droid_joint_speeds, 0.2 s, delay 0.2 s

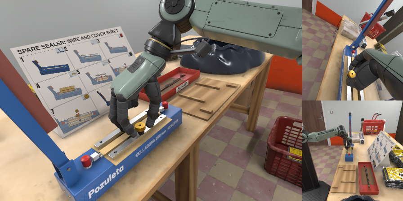R joints -77 15 88 29 -80 -54, 91 550 95, 1 1 -100, -66 75 0, 28, tips 19 33 149, 31 79 150, 8 80 150, -13 49 79. Torso joints 759. Base. Camera -239 406 352, 83 28 -48, 27 -96 -9

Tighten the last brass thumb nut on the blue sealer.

[-0.02, 0.54, -0.86, 0.15, -0.67, -1.44, 0.76, 0.000, 0.000, 0.000, 0.000, 0.000, 0.000, 0.000, 0.000, 0.000, 0.000, 0.000, 0.000, 0.000, 0.000, 0.000, 0.00]
